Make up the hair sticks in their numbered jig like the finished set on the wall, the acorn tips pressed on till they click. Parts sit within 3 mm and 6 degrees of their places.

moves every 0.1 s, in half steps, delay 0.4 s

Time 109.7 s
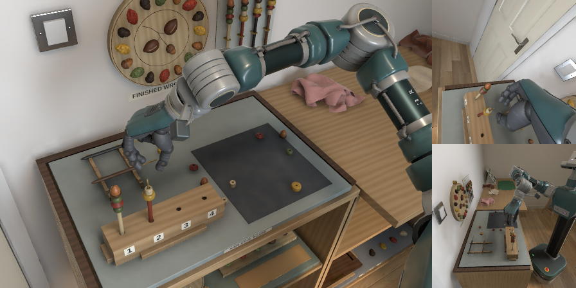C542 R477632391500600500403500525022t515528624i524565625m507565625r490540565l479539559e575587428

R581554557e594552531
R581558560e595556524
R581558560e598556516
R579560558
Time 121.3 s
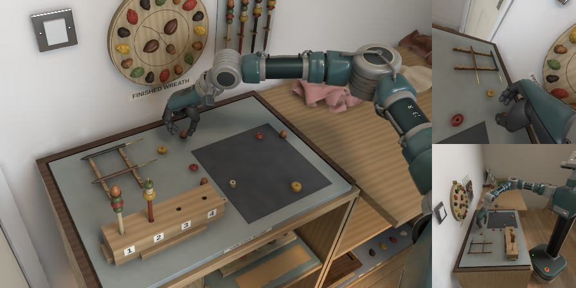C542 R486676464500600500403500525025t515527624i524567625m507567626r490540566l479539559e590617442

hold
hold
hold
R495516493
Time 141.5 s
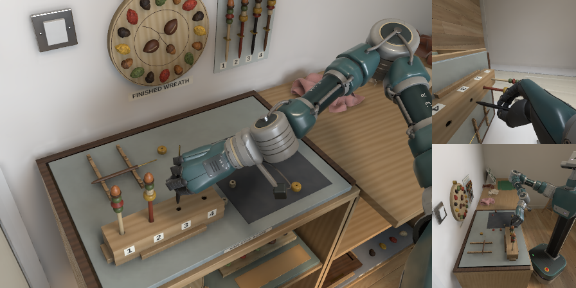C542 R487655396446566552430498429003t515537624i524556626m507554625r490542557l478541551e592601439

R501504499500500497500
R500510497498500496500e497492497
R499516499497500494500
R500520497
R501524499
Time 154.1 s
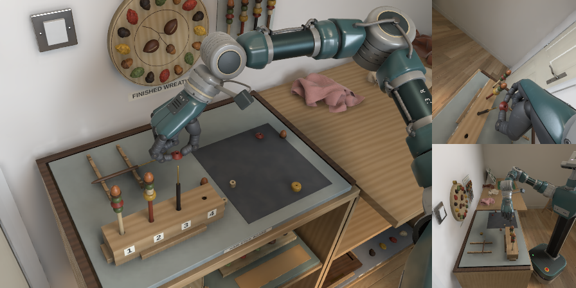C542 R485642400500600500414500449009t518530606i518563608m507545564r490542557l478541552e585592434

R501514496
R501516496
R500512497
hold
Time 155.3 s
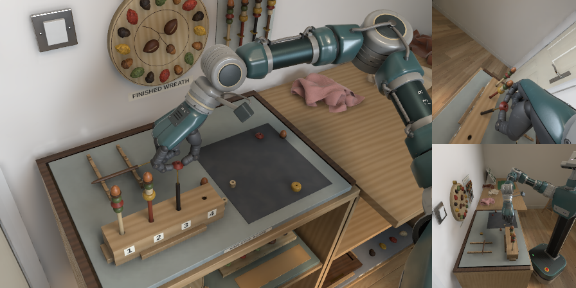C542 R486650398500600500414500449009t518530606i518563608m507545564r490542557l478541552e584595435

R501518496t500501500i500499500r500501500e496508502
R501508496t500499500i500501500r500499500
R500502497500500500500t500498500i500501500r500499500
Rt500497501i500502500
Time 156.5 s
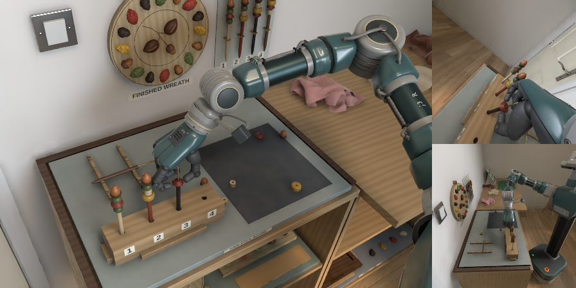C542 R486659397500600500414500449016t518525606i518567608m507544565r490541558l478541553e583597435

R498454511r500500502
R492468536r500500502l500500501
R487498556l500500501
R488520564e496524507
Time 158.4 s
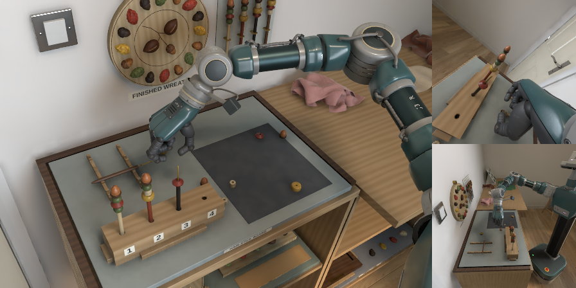C542 R482657415500600500414500449018t518524609i517571612m506543577r490540566l479539559e583602437

Rt498494498i504503499m501518499
hold
hold
Ri500501500
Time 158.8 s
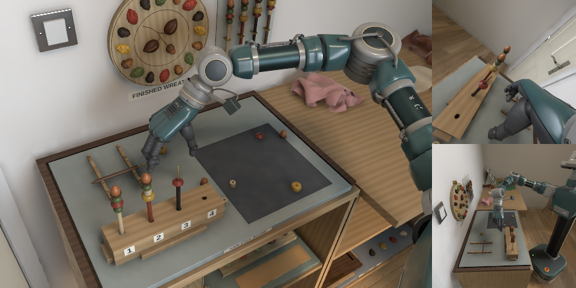C542 R482657415500600500414500449093t518491624i521603625m505596626r490540566l479539559e583602437

hold
hold
R498506511t499511502i500491501m501495500
R494514527t499517502i500488501m501489500
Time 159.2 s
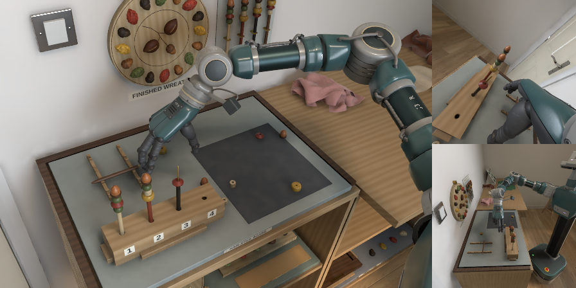C542 R482657415500600500414500449096t516488623i524606624m506606625r490540566l479539559e583602437

R492520541t500517501i500488500m500487500
R490522547t500512500i500489500m500487500
R488526554t500511500i500488500m500488500
R487530559t500514500i500487500m500488500e479526500
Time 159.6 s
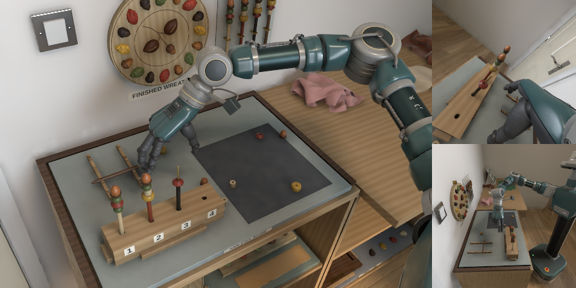C542 R482658416500600500414500449095t515492624i524601625m506603625r490540566l479539559e583603437

R489532563t500515500i500488500m500488500e477526498
R488532564t500511500i500488500m500488500
R488532564t500503500i500490500m500488500
R486532563t500502500i500495500m500495500
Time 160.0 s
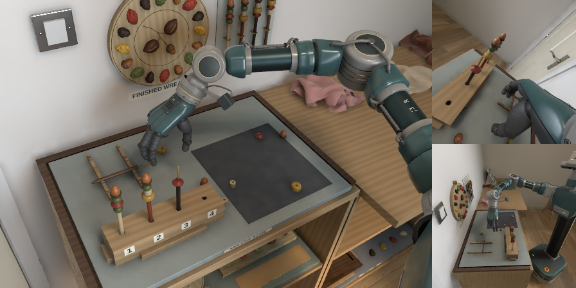C542 R479663427500600499414500449061t515510624i524585625m506587625r490540566l479539559e580608438

R487532559t500502500i500497500m500496500
R490530553t500504500m500499500r500500499
R491524546t500501500m500498500r500500501
R492522541t500502500i500498500r500499500
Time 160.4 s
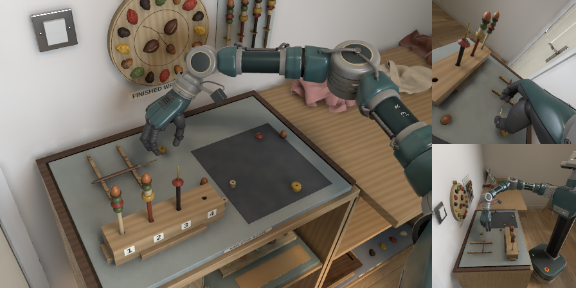C542 R476670441500600499414499449035t515522624i524571625m506572625r490540566l479539559e574615437

R493516531t500499500i500499500r500500501
R495514523t500500499i500501500
R498508511t500499500i500501500
R501502501t500501500
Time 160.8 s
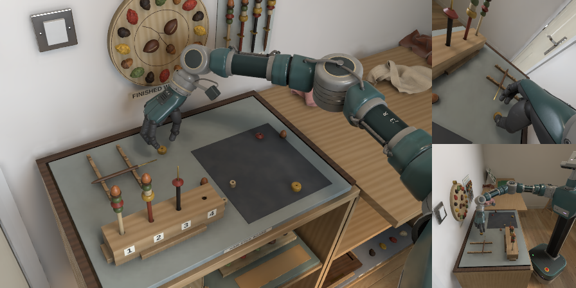C542 R474676452500600499414499449031t515524624i524569625m506570625r490540566l479539559e567621434

Rt500500501
hold
hold
hold
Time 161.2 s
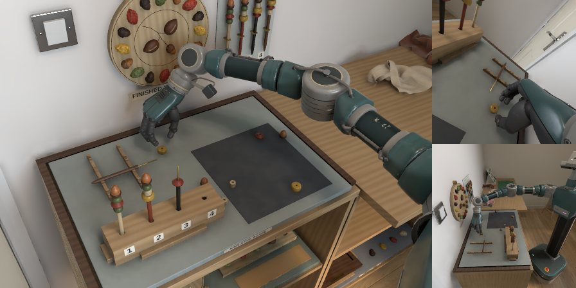C542 R473679456500600499414499449031t515524624i524569625m506570625r490540566l479539559e563623432

R500514492
R498530485t500500499
R499538486
R500532492t500505499i500497500m500498500e490512496
R501522496i500495500m500495500e490510493
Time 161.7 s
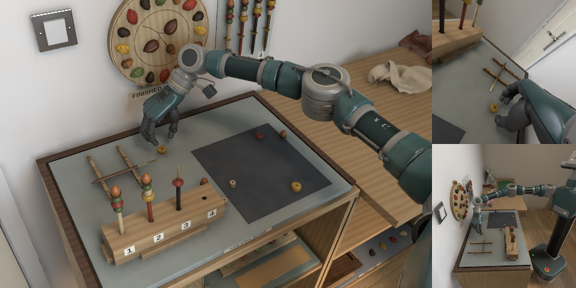C542 R473679456499600500414499449031t515524625i524569625m506570625r490540566l479539559e563623432

R501512496t500504500i500495500
Rt500503500i500495500m500495500
Rt500500501i500497500m500495500
Rt500498500i500500499m500495500
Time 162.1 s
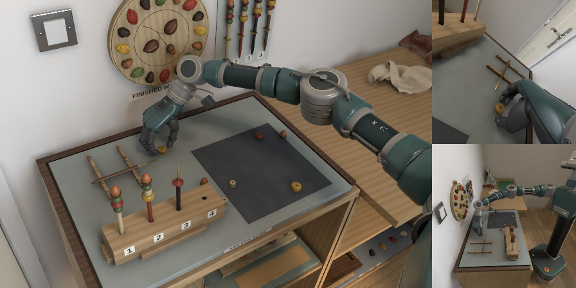C542 R472686455500600500414500449025t515527624i524567625m506568625r490540566l479539559e563626432

Rt500501500i500498500m500499500
Rt501506498i499497499m500499499r500500498l500500499
Rt501512497i499494499m500498498r500500497l501500497
Rt501513497m500496498
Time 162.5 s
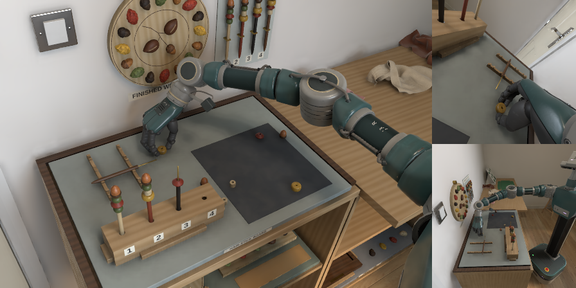C542 R472686455499600499414499449021t515528625i524564626m506563626r490540566l479539559e563626432

Ri499494498r500500497
Rr500500497l501501497
Rt501510497
Rr500500497
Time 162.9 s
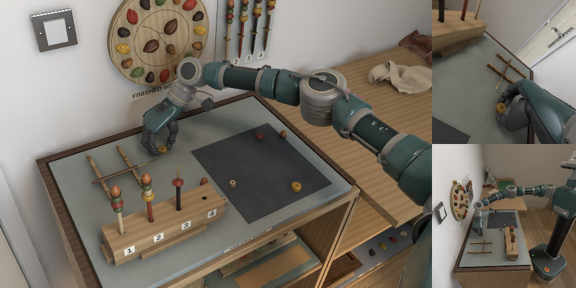C542 R472687455500600499414499449019t515529624i524563625m506563625r490540564l479539557e563626432

R501496496r500500497l500500498
R501488496
R503470494r500501497l500500498
R504448487
R510428468
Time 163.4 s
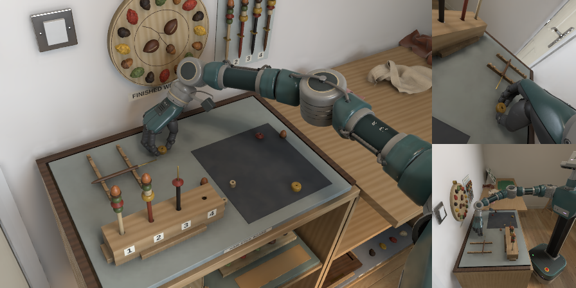C542 R472687455500600499414499449019t515529624i524563625m506563625r490540560l480540554e563626432

R513416447r500501499l500501499e539444517
R516412431
R518412424
R520418418r499501499l500501500
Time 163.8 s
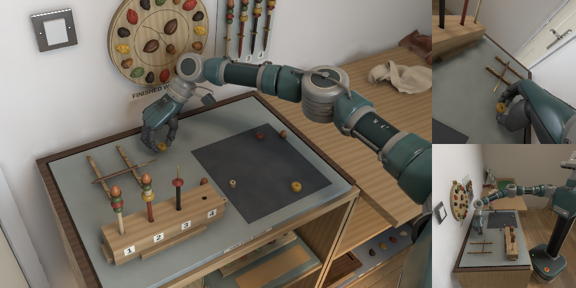C542 R472680453500600500414499449019t515529624i524563625m506563625r490541557l479540552e566621434

R520422415e533452503
R520426410e530450497
R521430408e524452495
R521434406e522456493
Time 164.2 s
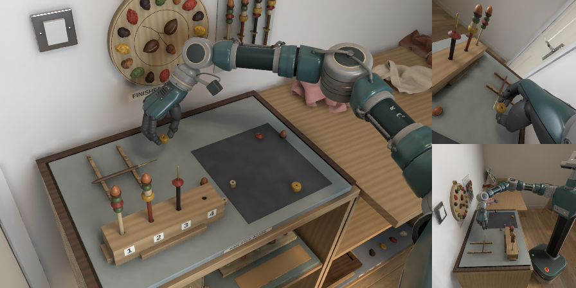C542 R476662440500600500414500449019t515529624i524563625m506563625r490542557l479541551e576609436

R521438406e518458492
R521450408
R520462415
R516476428
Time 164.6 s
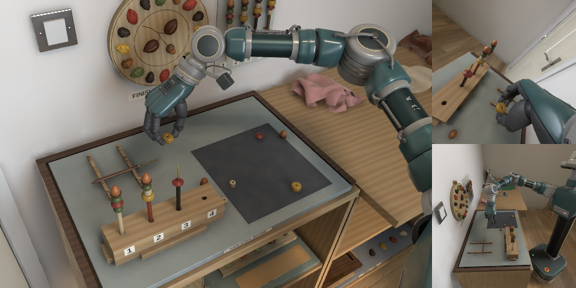C542 R480648422500600500414500449019t515529624i524563625m506563625r490542556l478541551e582599436

R513486444
R508494467
hold
hold
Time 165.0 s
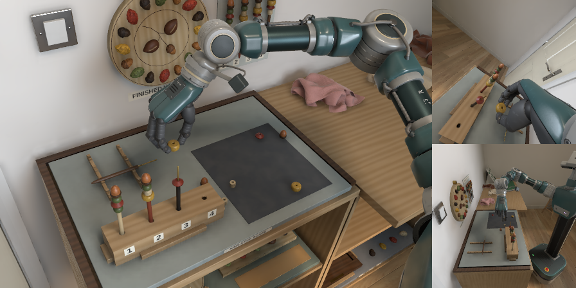C542 R484639405500600500414500449019t515529624i524563625m506563625r490542556l478541551e585592434

hold
R504508490
R506516484
R506520487e503500500
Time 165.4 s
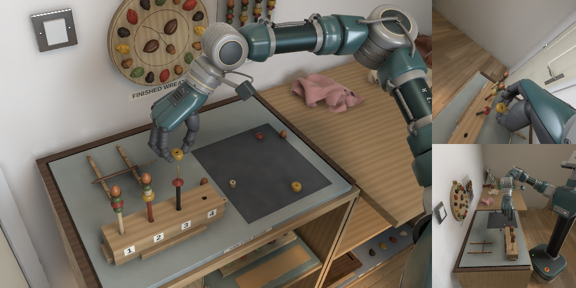C542 R486638399500600500414500449019t515529624i524563625m506563625r490542556l478541551e585591434

R504516493
R501514496
R500514497
R501512499
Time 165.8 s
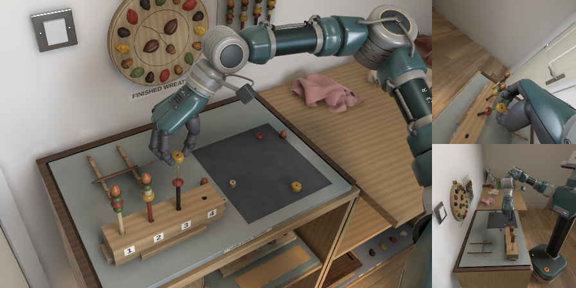C542 R486640398500600500414500449019t515529624i524563625m506563625r490542556l478541551e585591434

hold
hold
hold
R500516494
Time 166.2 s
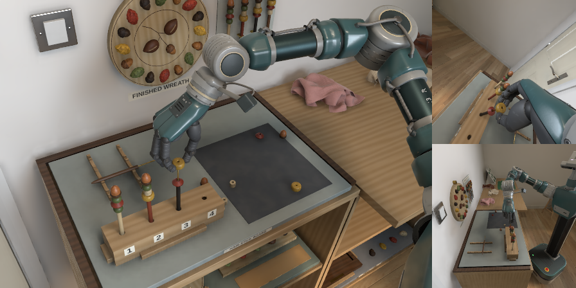C542 R486643398500600500414500449019t515529624i524563625m506563625r490542556l478541551e585592434

R501532493
R502540491
R503532494t501508498i500495499m500497499
R501520496t500503500i500498500m500499500
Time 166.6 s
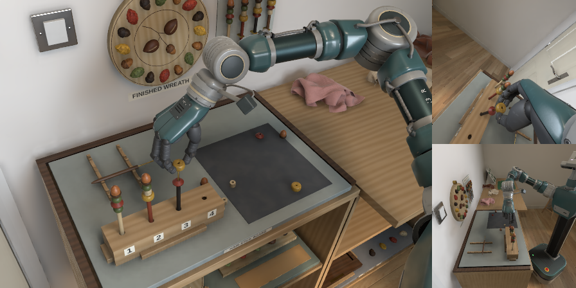C542 R487644398500600500414500449019t515529624i524563625m506563625r490542556l478541551e585592434

Rt500499500i500501500m500501500
Rt500499500i499501500m500501500
Rt500498500i499502500m500502500
Rt500498500i500503500m500503500
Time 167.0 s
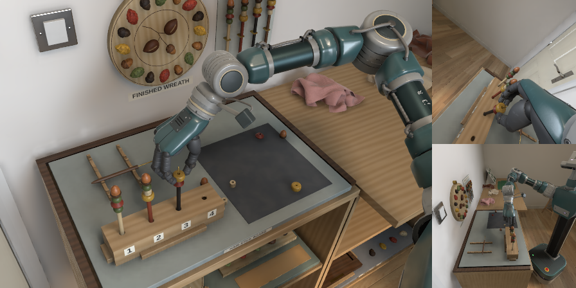C542 R487651397500600500414500449019t515529624i524564625m507563625r490542556l478541551e585595435

Rt500498500
Ri500502500m500503500r500499502l500499502
Ri500502500r500499504l501497503
R501484496m500502500r500499503l500498505
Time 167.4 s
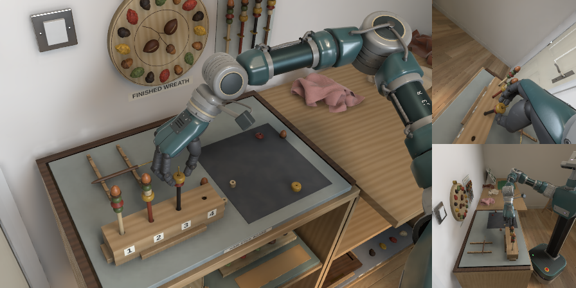C542 R487651397500600500414500449024t515527624i523566626m507565625r490542556l478541551e585595435

R501460496i500499500m500499500r500499506l501499507e503484494
R501434499t501501500i500499500m500499500r500499506e505474491
R503416500t501505499i500497499m500497499r500500504l501500502e507472490
R518432513t500502500i500497500m500498500r500500503l500500501
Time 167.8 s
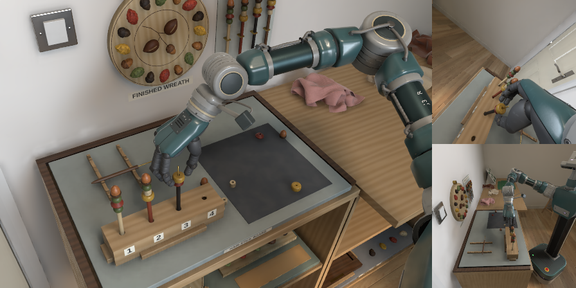C542 R487650397500600500414500449028t514526624i524568625m507568625r490541560l478539554e585595435

R540470531t500501500i500499500m500499500r500500501
R552520544t500504500i500498500m500498500r500500499l500500499
R552556547t500499500i500499500m499500500r500500501l501500500
R547580543t500503500i500498500m500498500r500500499e551542522
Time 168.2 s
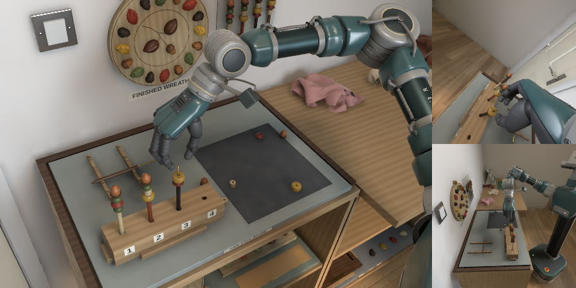C542 R488636398500600500414500449022t515529624i524566625m507566625r490540565l479539559e587590433

R546586539t500499500i500499500m500499500r500500501l500500501e548542519
R546584536t500503500e548544516
R547584537t500498500m500501500e546546515
R546584539t500499500i500501500m500500501
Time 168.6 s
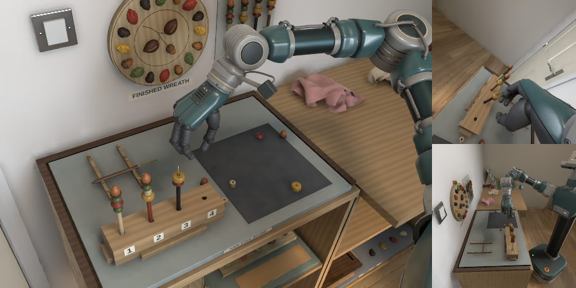C542 R498645408500600500414500449021t515529624i524564625m506565625r490540566l479539559e598597438

R546582539
R546574539
R544562537
R540546533m500500499
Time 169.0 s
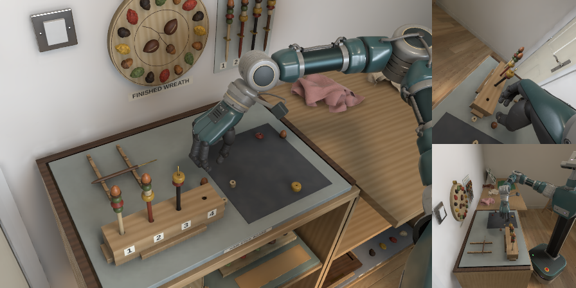C542 R507662416500600500414500449020t515529624i524564625m506565625r490540566l478539560e607606441

R535530529
R524514519
R512504508
hold
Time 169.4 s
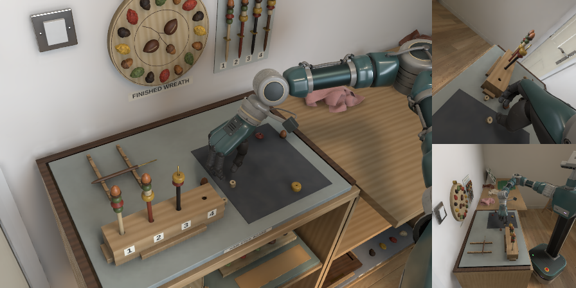C542 R516676424500600500414499449020t515529624i524565625m506564626r490540566l478539560e616614442

hold
R498516490
R496532486e490500502
R498538487
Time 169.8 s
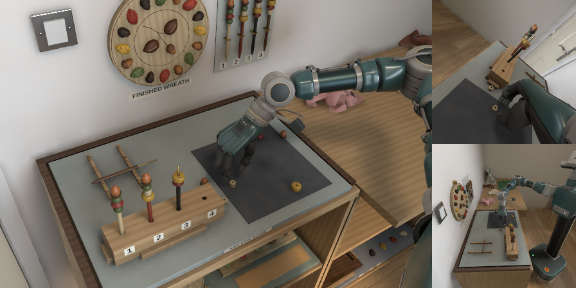C542 R519678427500600500414500449020t515529624i524565625m506564625r490540566l478539560e619615442

R498530493t500501500i500498500m500498500
R501522496t500503500i500496500m500496500
R500512497i500496500
R500504497t500503500i500495500m500496500
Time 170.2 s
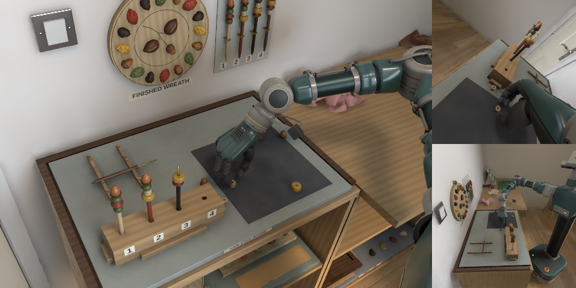C542 R518683426500600500414500449020t515529624i524565625m506564625r490540566l478539560e617615442

Rt500503500i500495500m500496500
Ri500495500m500496500
Rt500501500m500496500
R503502497501500499500t500498500i500500499m500495500
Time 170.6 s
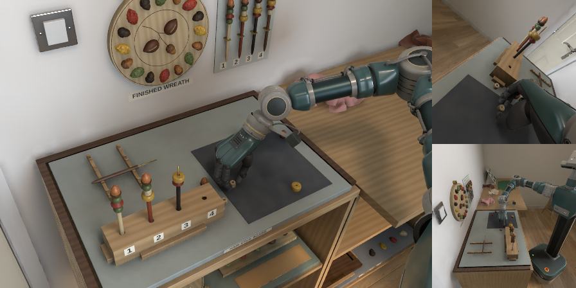C542 R518686425500600500414500449014t515532624i524560625m506560625r490540566l478539560e616616442

Rt500501500i500498499m500499500
Rt501507499i499496499m500499499r500500499l501500499
R501500499t501512497i499494499m500498498r500500497l501500497
Rt501513496m500497498
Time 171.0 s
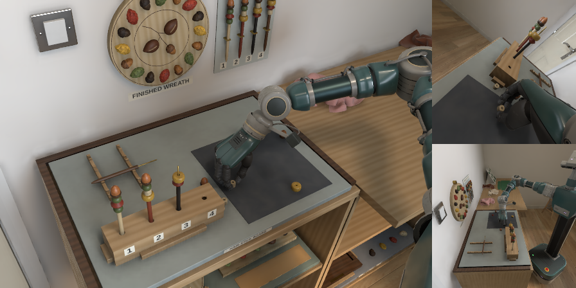C542 R518686425500600500414500449010t515532624i524558626m506556625r490540566l478539560e616616442

Ri499493498m499495498r500500497
Rt501511497r500500497l501501497
R500496497
R501490496t502511497i498492497r500500497
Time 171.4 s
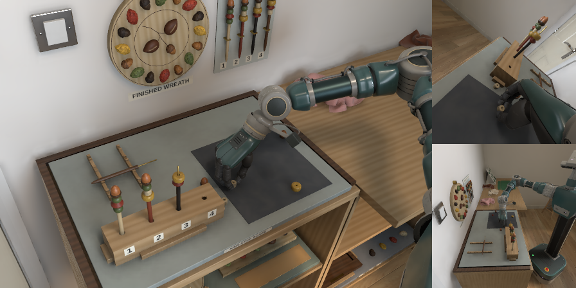C542 R518686425500600500414500449008t515534624i524557626m507556625r490540563l479539557e616616442

R500472494m500498499r500501497l500500498
R495454493
R484434485r500501497l500500498
R472420474e480470498
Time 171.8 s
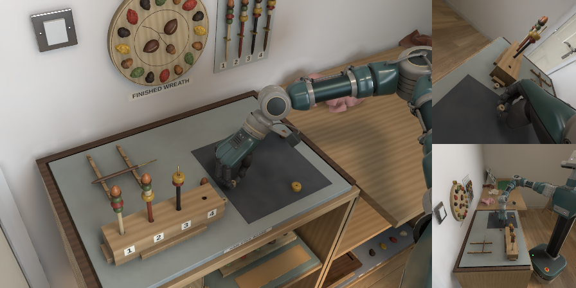C542 R518685425500600500414500449006t514534624i525557626m506554624r490540560l479540555e616616442

R460410467e466456496
R456410463r500501499l500501499
R453412460
R451414458
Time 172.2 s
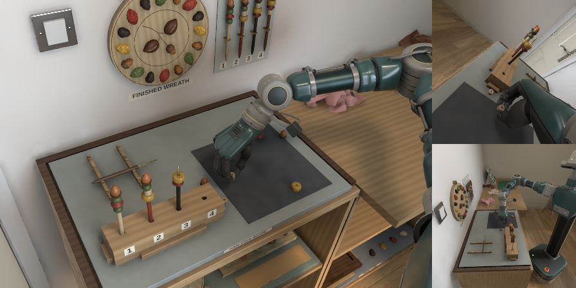C542 R515673423500600500414500449006t514534624i525557626m506555625r490541557l479540552e615613442

R448416456r499501499l500501499e447454487
R445418453e444454484
R444422452e442454480
R443426453e441458479
